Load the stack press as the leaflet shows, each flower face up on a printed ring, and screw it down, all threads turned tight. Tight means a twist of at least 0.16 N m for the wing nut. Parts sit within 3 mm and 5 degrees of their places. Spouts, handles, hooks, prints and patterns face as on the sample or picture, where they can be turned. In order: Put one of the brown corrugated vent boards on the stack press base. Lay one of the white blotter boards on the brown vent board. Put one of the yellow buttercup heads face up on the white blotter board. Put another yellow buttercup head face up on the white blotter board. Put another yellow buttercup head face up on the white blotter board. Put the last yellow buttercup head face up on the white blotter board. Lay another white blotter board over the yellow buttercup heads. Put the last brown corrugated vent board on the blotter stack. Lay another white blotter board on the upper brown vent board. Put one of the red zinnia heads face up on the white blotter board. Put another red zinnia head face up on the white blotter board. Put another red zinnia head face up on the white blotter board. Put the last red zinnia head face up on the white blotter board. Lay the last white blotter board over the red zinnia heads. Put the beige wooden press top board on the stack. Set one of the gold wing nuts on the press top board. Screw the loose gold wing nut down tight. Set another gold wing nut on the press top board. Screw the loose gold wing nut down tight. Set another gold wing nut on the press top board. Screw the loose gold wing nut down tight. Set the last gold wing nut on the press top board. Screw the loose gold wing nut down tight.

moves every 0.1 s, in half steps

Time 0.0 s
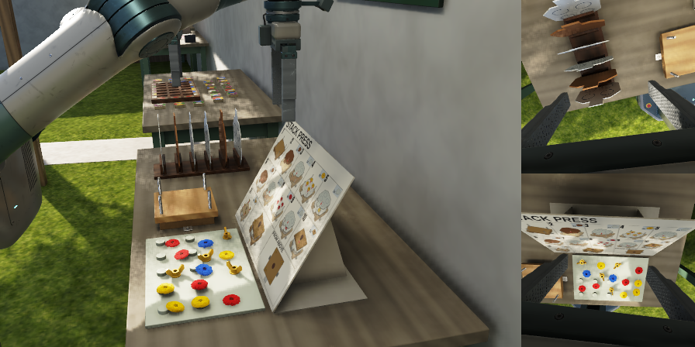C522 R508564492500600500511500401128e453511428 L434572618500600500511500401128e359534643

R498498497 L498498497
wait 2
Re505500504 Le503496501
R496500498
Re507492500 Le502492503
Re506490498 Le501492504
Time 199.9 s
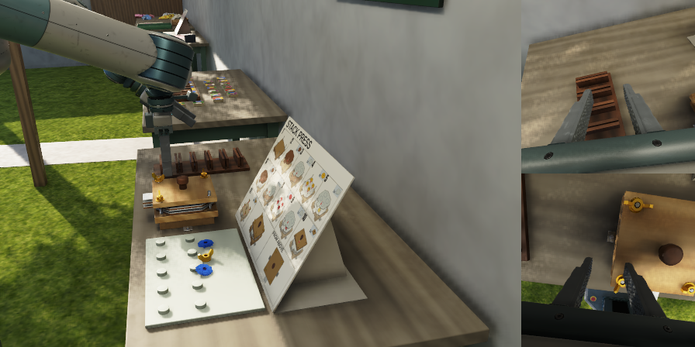C522 R430625568500600500521500402052e449537488 L444605623576564509511501401050e341524672

R455498451500480500500e508504473
R435498467500480500500e500506493
R427500484500482500500e492508513
R431500505498482501500
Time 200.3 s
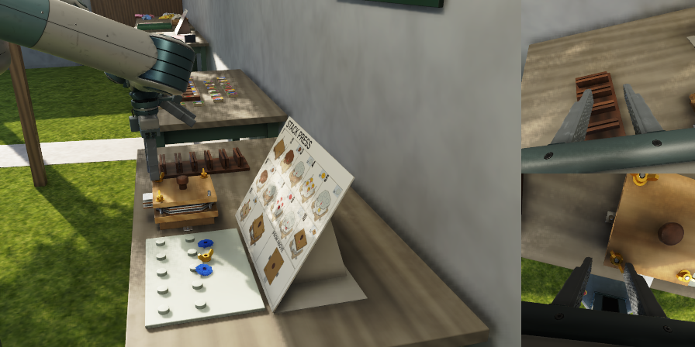C522 R420626563500600501532500405052e450538485 L444605622576564509511501401050e341524673

R448498527500482500500
R473498542500480500500
R500498550500480500500
R526498545500482500500
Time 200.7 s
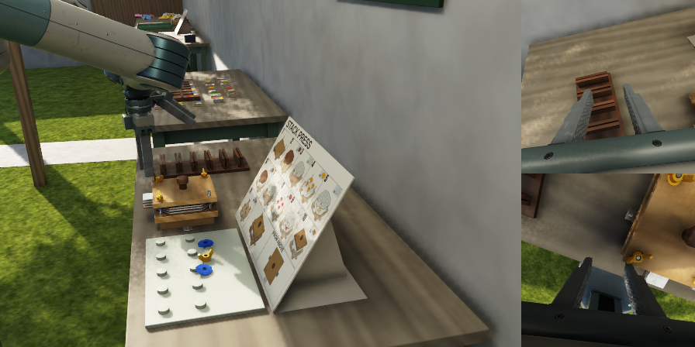C522 R416626570500600500543500410052e447538492 L444605623576564509511501401050e341524672

R547498534500482500500
R556498516500482500500
R556498494502480499500
R540498471502480499500
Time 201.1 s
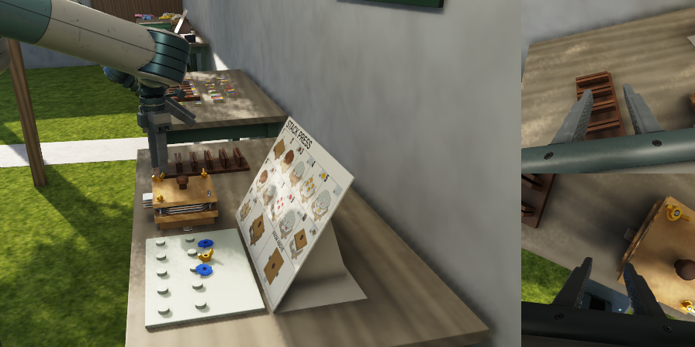C522 R425626573500600500553500415052e447536494 L444605623576564509511501401050e341524672

R522498450502480499500e524486460
R496498440500480500500
R472500437500480500500
R448500448500480500500
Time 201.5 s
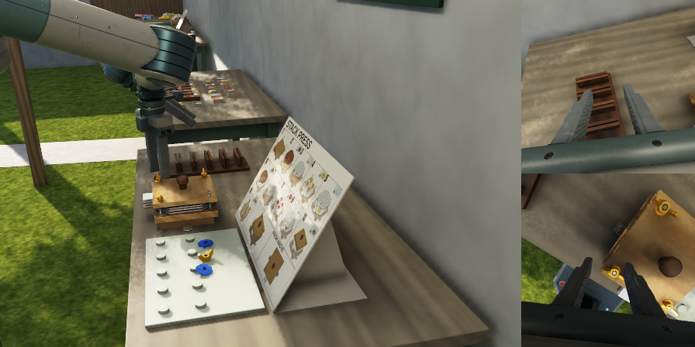C522 R425626563500600500563500422052e451534487 L444605622576564509511501401050e341524672

R434500462500482500500
R435498486500482500500
R445498511498482501500
R465498533498480501500
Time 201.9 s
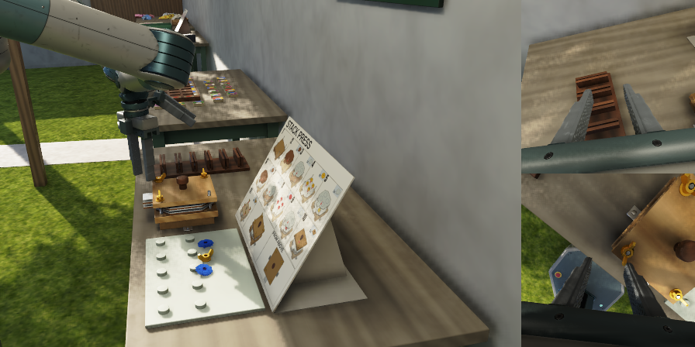C522 R415626562500600500571500430052e451536487 L444605622576564509511501401050e341524672

R486498550498480501500e481492554
R509498554500480500500e484486549
R532498548502482499500
R545498532502482499500
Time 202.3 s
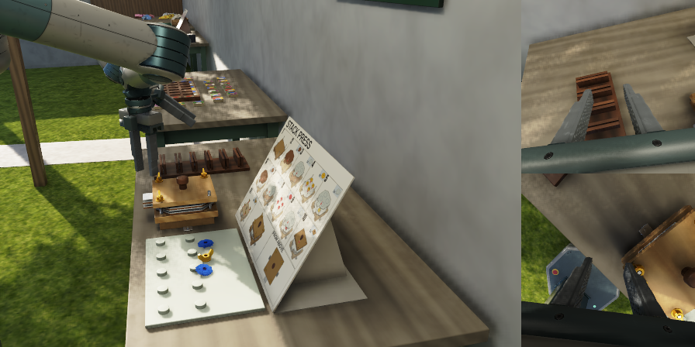C522 R417626571500600500579500438052e448534495 L444605623576564509511501401050e341524672

R553498511502482499500
R545498482500484500500
R532498457
R523500448502496499500
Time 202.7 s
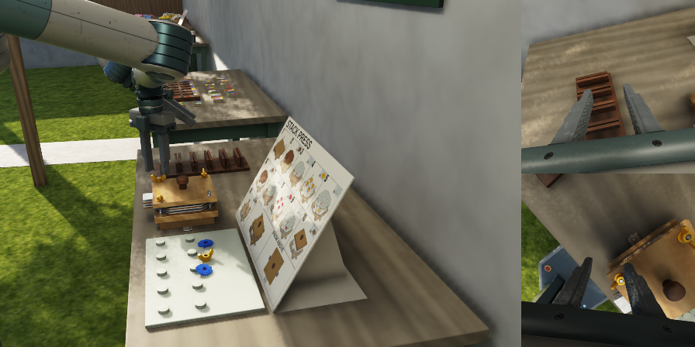C522 R423626569500600499583500445052e450532493 L444605623576564509511501401050e341524672

R523502456
R517504464
R503506469
R491506475
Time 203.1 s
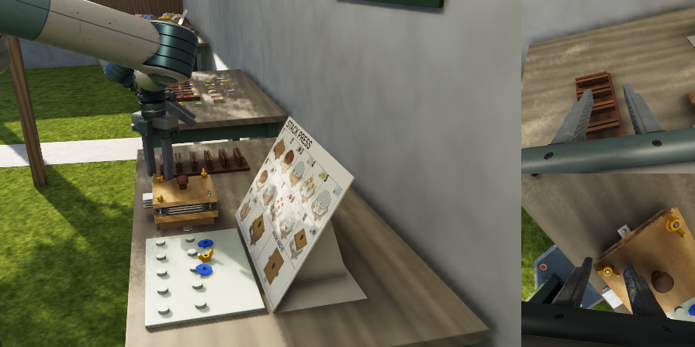C522 R426627562500600500584500445052e452532486 L444605622576564509511501401050e341524672

hold
hold
hold
hold
R498498497500500500493
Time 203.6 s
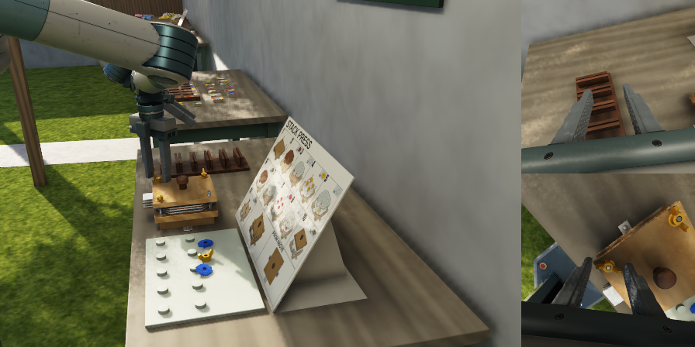C522 R425628561500600500584500445052e453533485 L444605623576564509511501401050e341524673

hold
hold
R499498498500500500493
hold
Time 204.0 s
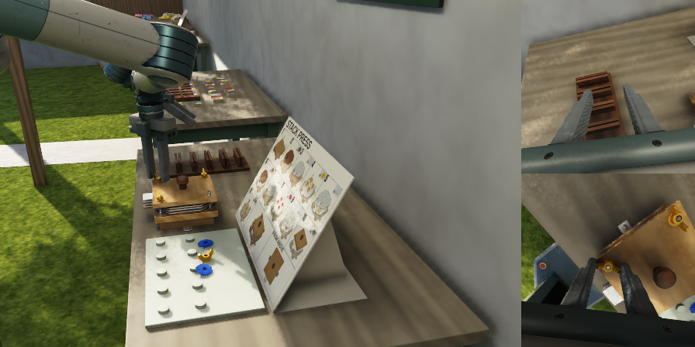C522 R425628561500600500584500445040e453533485 L444605622576564509511501401050e341524672

R499498498500500500493
hold
hold
R499498498500516500500e499500503
R499498498500544500500
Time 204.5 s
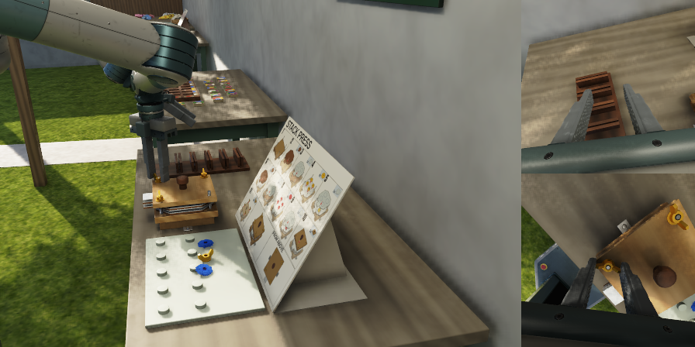C522 R425628561500600500581500441039e453533485 L444605622576564509511501401050e341524672

R499498498500572500500
R499498498500586500500
R499498498502590499500e491528489
R499498498502590499500
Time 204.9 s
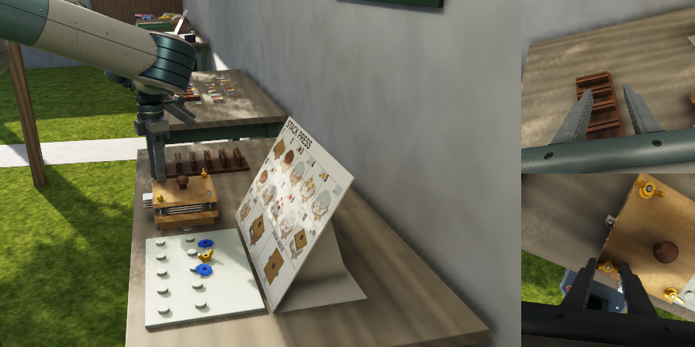C522 R425628561500600500549500413039e451537483 L444605623576564509511501401050e341524673

R499498498500592500500
R498498497500592500500e489532491
R499498498500578500504
R498500497502548499500
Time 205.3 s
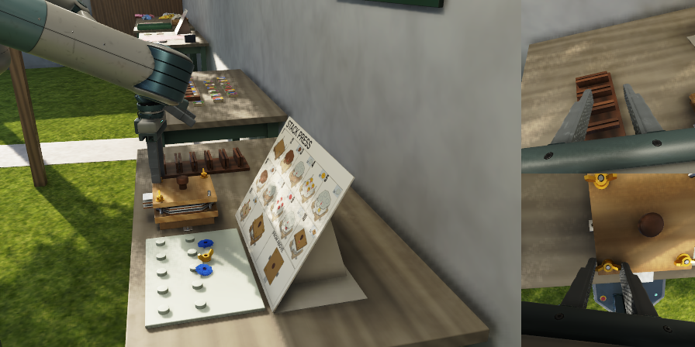C522 R425627561500600499494499400039e450542481 L444605622576564509511501401050e341524673

R499500498
hold
R496500498500500500504
hold
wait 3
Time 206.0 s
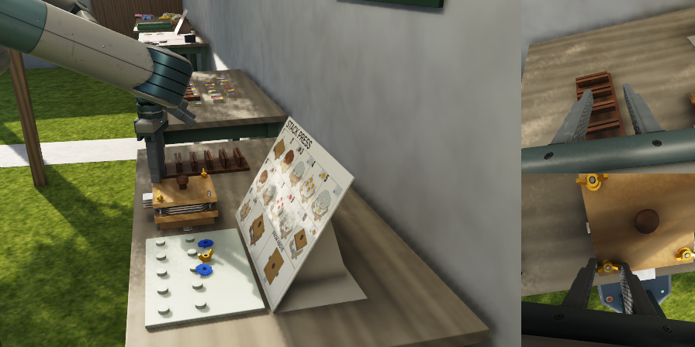C522 R426627561501600500490500401038e449543481 L444605623576564509511501401050e341524673

R498500497501500502514
hold
R499498498
R499498498500500500500
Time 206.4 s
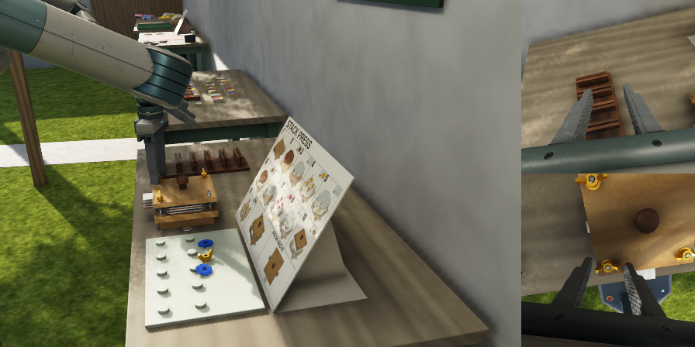C522 R425628561500600500490500401052e449543480 L444605623576564509511501401050e341524673

R499490498
R498480497
R503466486500502500500
R512454468500508500500
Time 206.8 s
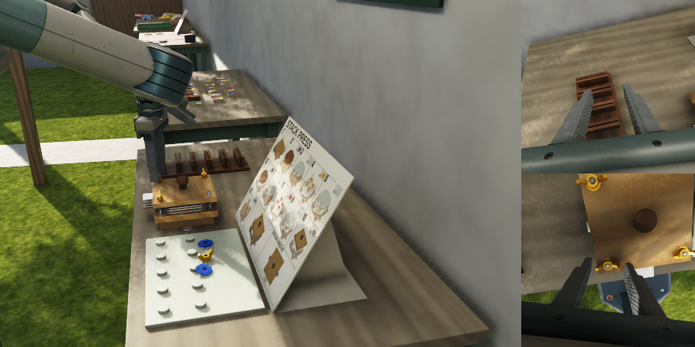C522 R425625560500600500489500401052e450542480 L444605623576564509511501401050e341524673

R525454440500514500497e527472443
R538464412500522500500e530474415
R547480394500528500500
R552494386500530500500
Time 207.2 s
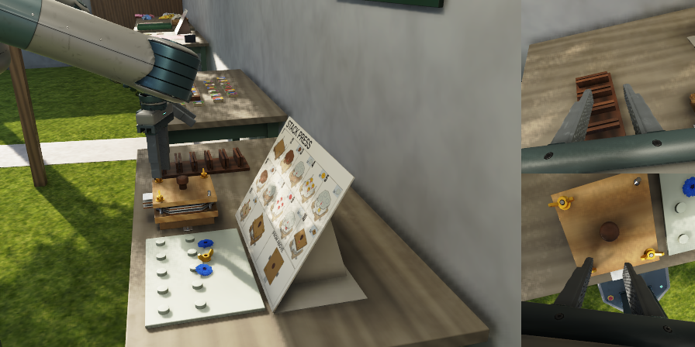C522 R431619548500600500478500402049e455538467 L444605622576564509511501401050e341524672

R554506387500532500500
R555516388500532500500e504500387
R555524391498534501500e497500391
R555530391498534501500e491502393
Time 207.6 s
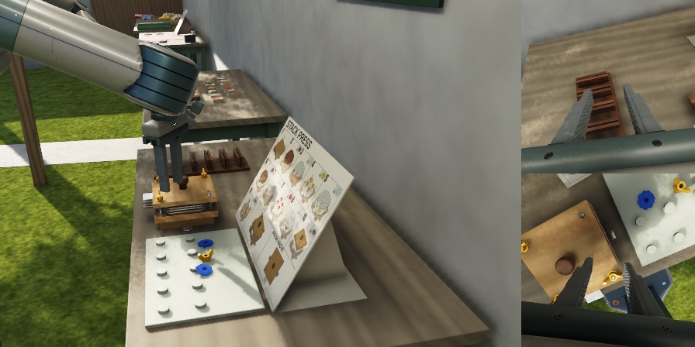C522 R440620531500600501462501408049e456538446 L444605622576564509511501401050e341524673

R553534392500534500500e484504397
R554536394500534500500
R554536394499534498500
R557538395499534498500
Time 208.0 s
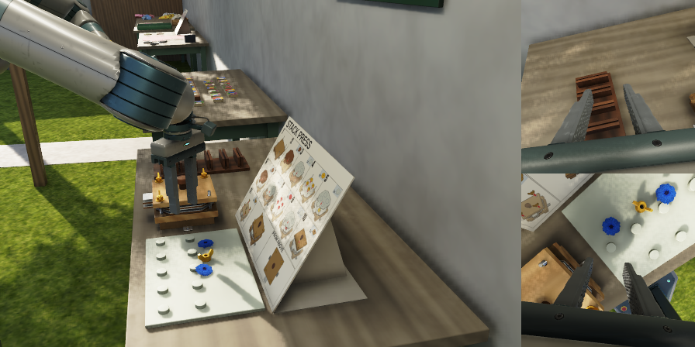C522 R451627510500600500441500419049e453539428 L444605622576564509511501401050e341524673

R554540397499534498500
R553538400500532500500e472500422
R547534411500528500500e477496436
R535524431500522500500
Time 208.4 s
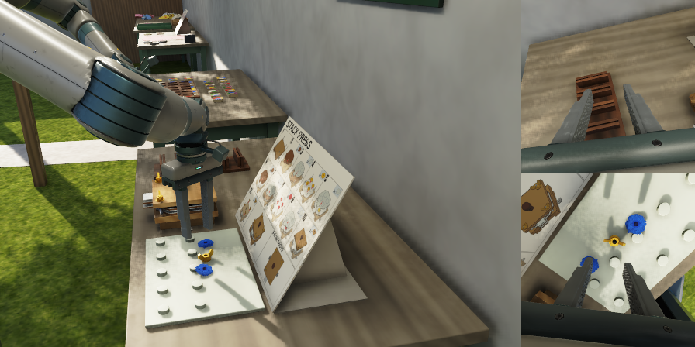C522 R460634493500600500427500432049e448539414 L444605622576564509511501401050e341524673

R522516457
R510506479499506498500
hold
R499498498
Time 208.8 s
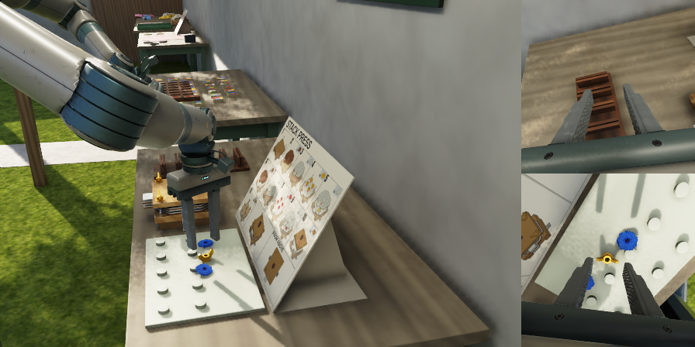C522 R463636488500600500423500436049e446539410 L444605622576564509511501401050e341524673

hold
hold
R499504498
R499512498502498499500
R499522498500496500500
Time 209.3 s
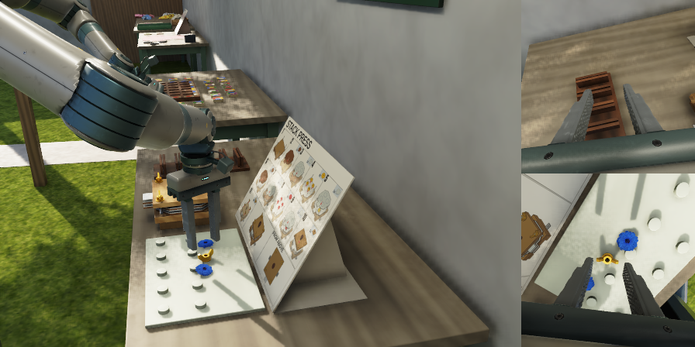C522 R463637488500600499423500436049e446539410 L444605622576564509511501401050e341524673

R499528498500494500500
R499530498
R499528498
R499522498
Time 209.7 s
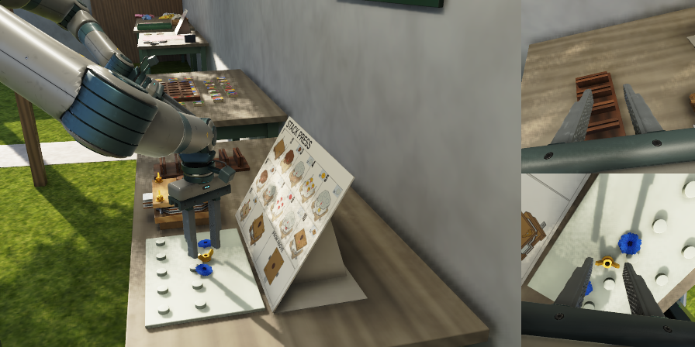C522 R463642488500600499425500434049e445542411 L444605622576564509511501401050e341524673

R499514498
hold
hold
hold
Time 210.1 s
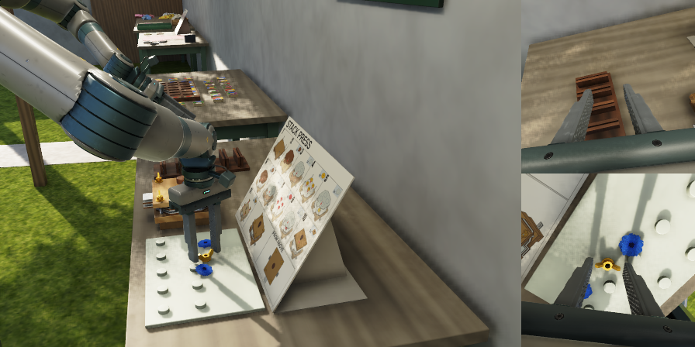C522 R464644488500600500425500434049e445543412 L444605622576564509511501401050e341524673

R499500498500500500493
hold
R499498498500500500493
hold
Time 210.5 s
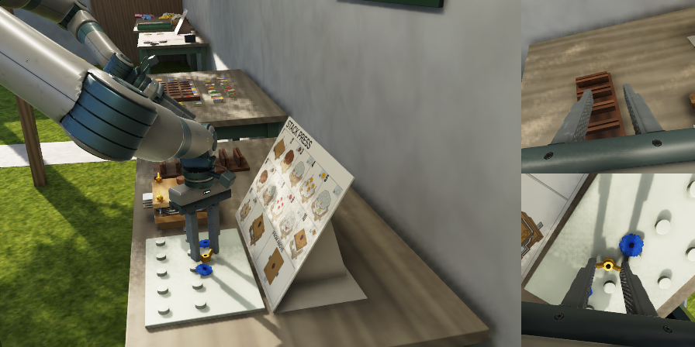C522 R464644488500600499425500434039e445543412 L444605622576564509511501401050e341524673

R499498498502500499493
hold
R496494498
R497484499
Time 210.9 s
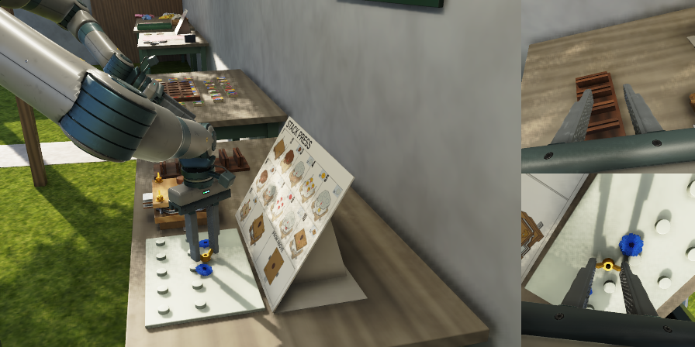C522 R464644488500600500425500434039e445543412 L444605622576564509511501401050e341524673

R498468504500496500500
R500452514500490500500e518472509
R500444529500480500500
R499446546500470500500
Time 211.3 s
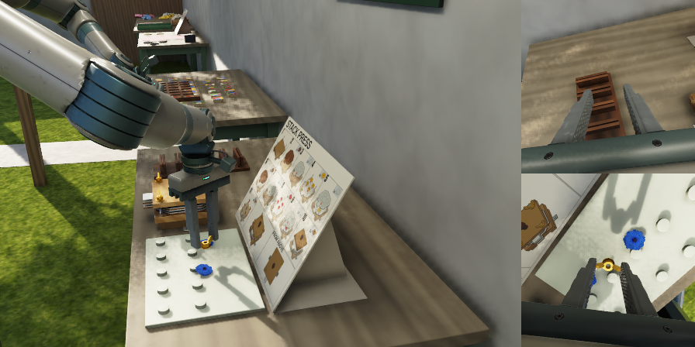C522 R464636491501600500430501429039e447539412 L444605622576564509511501401050e341524673

R500454558498462501500
R499460568499458503500
R501466569500458500500
R499470570500458500500
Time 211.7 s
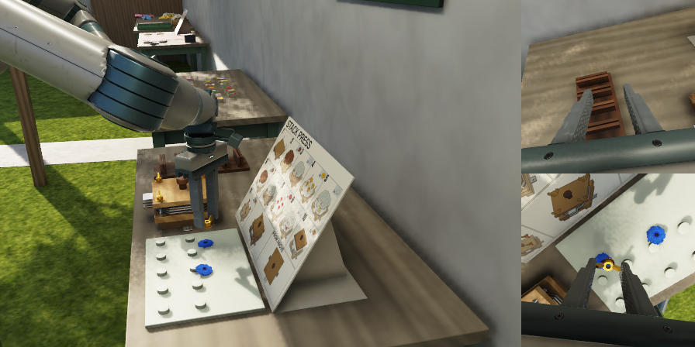C522 R464630503500600500449500414039e452536421 L444605623576564509511501401050e341524673

R499474568502458499500e525482563
R499474568500458500500
R500476565500460500500
R500476565500460500500
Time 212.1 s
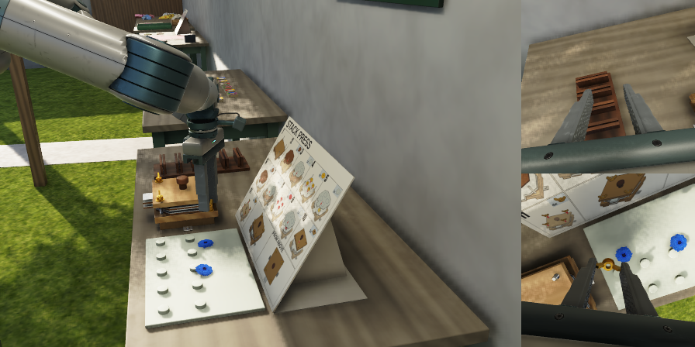C522 R464626515500600500472500404039e456533433 L444605622576564509511501401050e341524673

R498476566500460500500
R499476568502460499500
R499476568502460499500
R499478563502460499500
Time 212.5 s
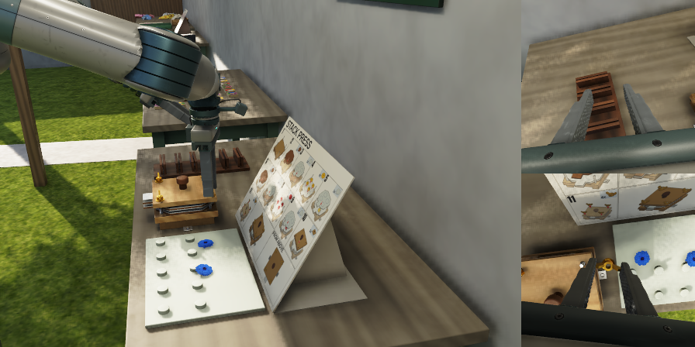C522 R464622527500600500497500400039e458531444 L444605623576564509511501401050e341524673

R499480553500466500500e508482559
R501484540500474500500
R501488526500484500500
hold
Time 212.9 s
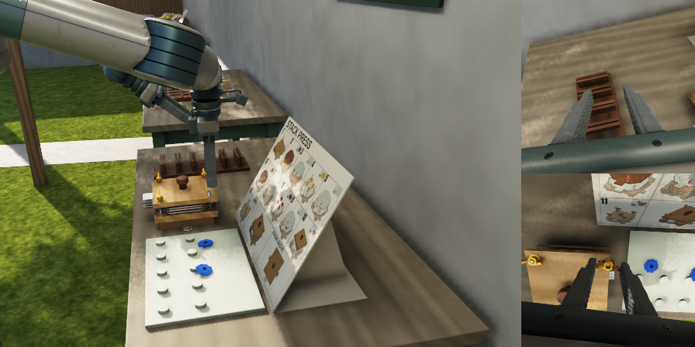C522 R465620534500600500512500401039e459529452 L444605623576564509511501401050e341524673

hold
hold
R494500499
R492502503
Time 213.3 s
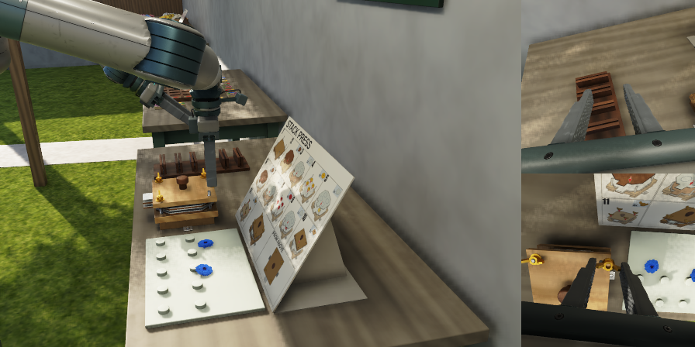C522 R464620534500600500512500401039e459528452 L444605622576564509511501401050e341524673

R486506507
R485510510
R484514508
R489516505
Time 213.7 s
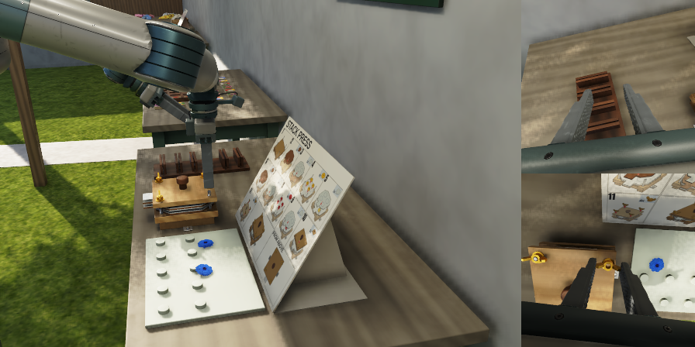C522 R463621536500600500512500401039e459530454 L444605623576564509511501401050e341524673

R492516503502496499500
R497516499502490499500
R499516498500484500500
R498514497500480500500
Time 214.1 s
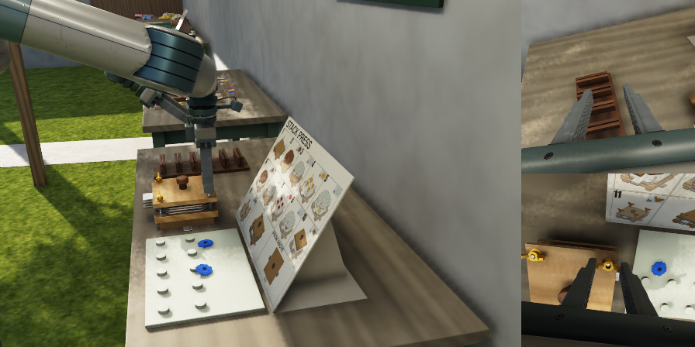C522 R462625537500600500518500402039e458532455 L444605622576564509511501401050e341524673

R498510497500480500500
R498506497500492500504
R498504497500536500500
R498504497500586500500e493522500
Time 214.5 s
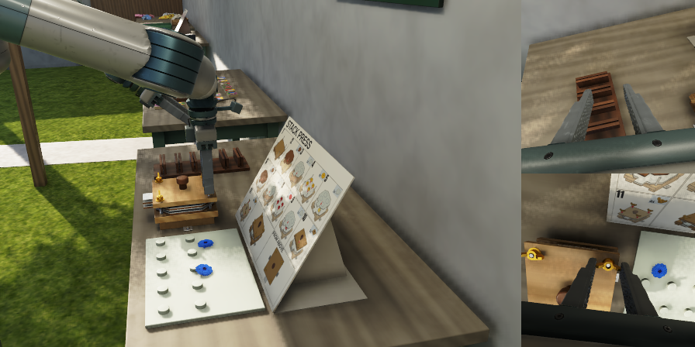C522 R462626537500600500513500401039e458533455 L444605622576564509511501401050e341524673

R499504498500622500500
R499502498500628500500
R498498497500592500500
R498492497500550500500e496506498
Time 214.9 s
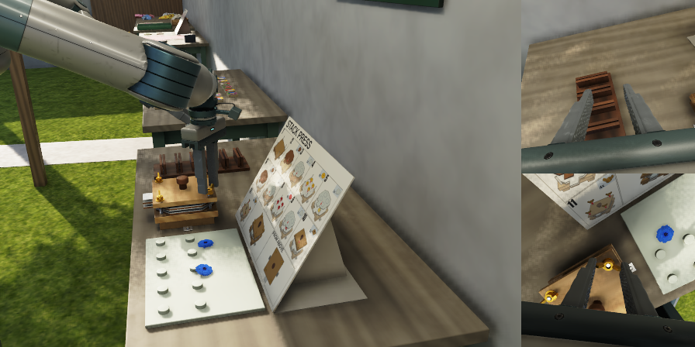C522 R462626537500600500454500411039e456538454 L444605623576564509511501401050e341524673

hold
R498490497
hold
hold
R498490497500500500513
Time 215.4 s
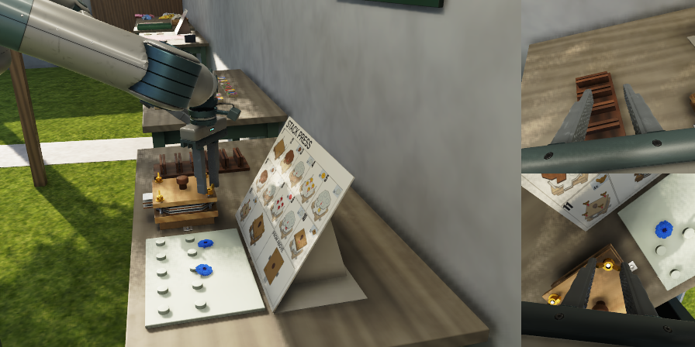C522 R462626537500600500447500415039e456537454 L444605623576564509511501401050e341524673

hold
hold
hold
R493500504500502500500
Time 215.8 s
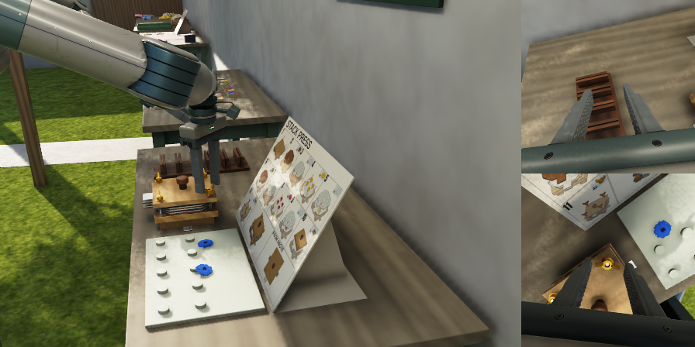C522 R462625537500600500447500415052e456537454 L444605622576564509511501401050e341524672

R478502514500504500500
R467502515
R461500502
R480498484500498500500
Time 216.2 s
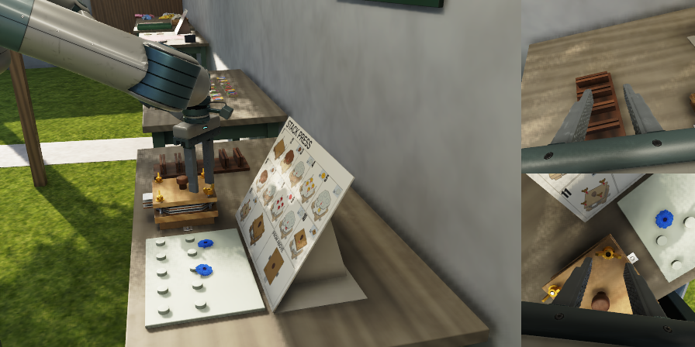C522 R457625539500600500446500416052e456538456 L444605623576564509511501401050e341524672

R514498471500492500500
R544498461500486500500
R555498453501482502500
R545498446500480500500e508480458
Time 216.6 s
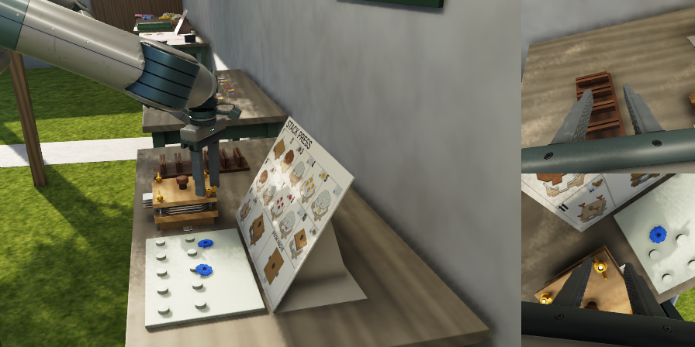C522 R463625532500600500453500412052e456537451 L444605622576564509511501401050e341524672

R526498442500480500500e507482452
R496498447502480499500e503488455
R471498457500482500500
R451498473500482500500
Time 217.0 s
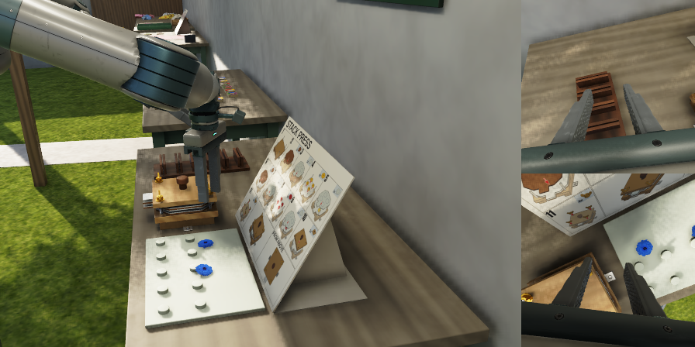C522 R463625524500600500464500407052e457535443 L444605623576564509511501401050e341524673

R439500495500482500500
R440500518500480500500
R450500536498480501500
R475498545498480501500
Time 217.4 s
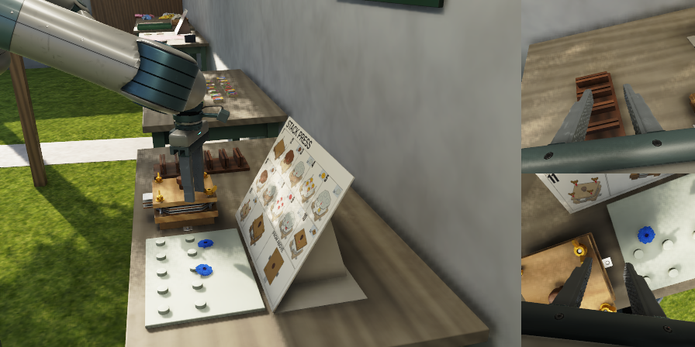C522 R454625527500600500475500403052e456536444 L444605622576564509511501401050e341524673

R503498548500480500500
R531498539500480500500e506488544
R552498528502480499500e507482536
R566498509502482499500
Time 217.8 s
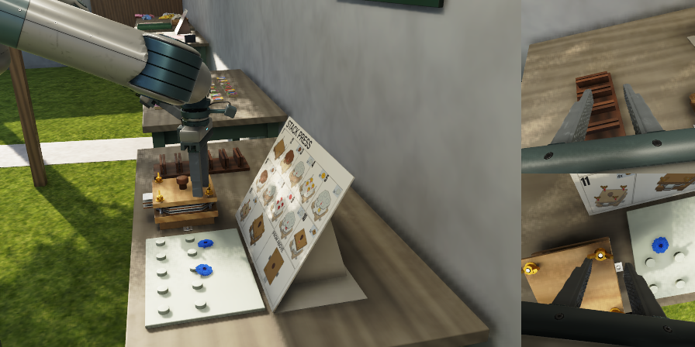C522 R459625534500600499487499401052e457535452 L444605623576564509511501401050e341524673

R570498487502482499500
R562498466502482499500
R540498452500480500500
R511498447500480500500
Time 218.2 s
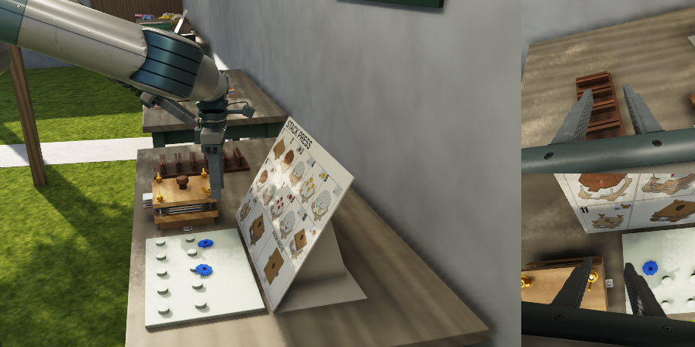C522 R469625529500600500498500400052e458532449 L444605623576564509511501401050e341524673

R483498449500482500500
R457500461500482500500
R441500477500482500500
R437500499500480500500e501500504
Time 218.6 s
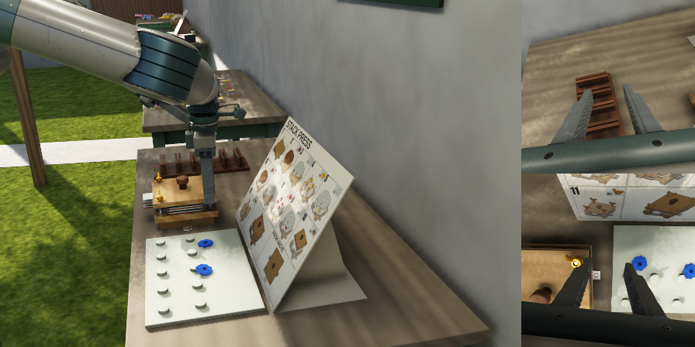C522 R462625523500600500509500400052e458532442 L444605622576564509511501401050e341524673

R443500519498480501500
R465498538500480500500
R489498548500480500500
R516498549501480502500
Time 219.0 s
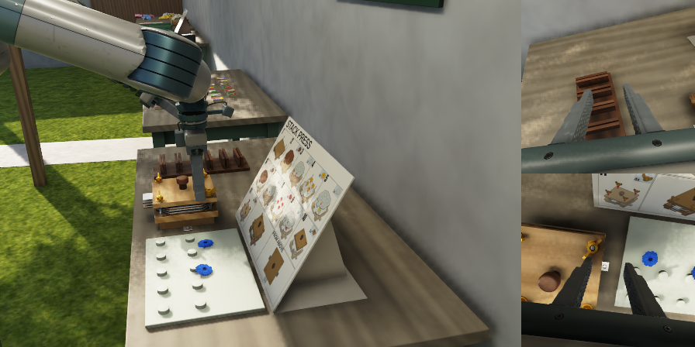C522 R457626530501600500521500402052e458532447 L444605623576564509511501401050e341524673

R542498544501480502500
R560498529500482500500
R570498511502482499500
R564498488502482499500
